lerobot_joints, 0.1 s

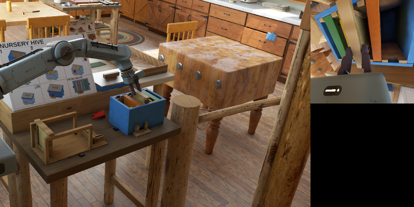R joints -13 70 -18 37 -26 73 -97, 813 27 165, 23 -35 -91, -97 1 -25, 23. Torso joints 580. Base. Camera -177 -1152 852, 63 65 -43, 75 -65 10
{"j1.pos": -12.7, "j2.pos": 70.3, "j3.pos": -18.1, "j4.pos": 37.5, "j5.pos": -26.0, "j6.pos": 73.2, "j7.pos": -97.0, "grip.pos": 31, "t1.pos": 580.1, "forward.pos": 0.0, "left.pos": 0.0, "turn_left.pos": 0.0}

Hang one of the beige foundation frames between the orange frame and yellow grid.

{"j1.pos": -13.2, "j2.pos": 70.6, "j3.pos": -18.7, "j4.pos": 38.0, "j5.pos": -26.4, "j6.pos": 72.3, "j7.pos": -96.0, "grip.pos": 25, "t1.pos": 580.1, "forward.pos": 0.0, "left.pos": -0.2, "turn_left.pos": 0.0}
